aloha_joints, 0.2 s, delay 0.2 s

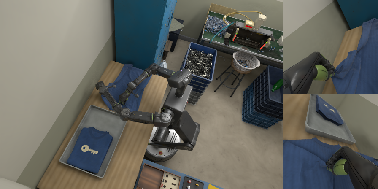R joints 72 17 -88 90 65 -50 13, 474 82 819, 0 0 -100, 45 89 0, 0, tips 14 41 125, 22 51 126, 4 52 126, -13 47 122, -28 49 109. L joints 84 20 -83 49 96 -44 -18, 709 87 920, 13 -12 -98, -75 64 -18, 0, tips 14 -40 125, 22 -51 126, 3 -50 126, -13 -47 122, -28 -49 109. Torso joints 372. Base. Camera 50 928 2490, 16 -52 -84, -90 -42 9
[1.466, 0.348, -1.457, 0.847, 1.671, -0.762, -0.308, 0.00, 0.014, -0.040, 0.125, 0.022, -0.051, 0.126, 0.003, -0.050, 0.126, -0.013, -0.047, 0.122, -0.028, -0.049, 0.109, 1.263, 0.297, -1.534, 1.573, 1.139, -0.880, 0.222, 0.00, 0.014, 0.041, 0.125, 0.022, 0.051, 0.126, 0.004, 0.052, 0.126, -0.013, 0.047, 0.122, -0.028, 0.049, 0.109, 0.372, 0.000, 0.000, 0.000]

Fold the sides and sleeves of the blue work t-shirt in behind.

[1.466, 0.349, -1.457, 0.848, 1.671, -0.762, -0.308, 0.00, 0.020, -0.076, 0.106, 0.018, -0.030, 0.116, 0.005, -0.039, 0.120, -0.013, -0.048, 0.122, -0.028, -0.049, 0.109, 1.288, 0.300, -1.516, 1.582, 1.166, -0.906, 0.217, 0.00, 0.020, 0.076, 0.106, 0.019, 0.031, 0.116, 0.005, 0.041, 0.120, -0.013, 0.047, 0.122, -0.027, 0.050, 0.109, 0.372, 0.000, 0.000, 0.000]
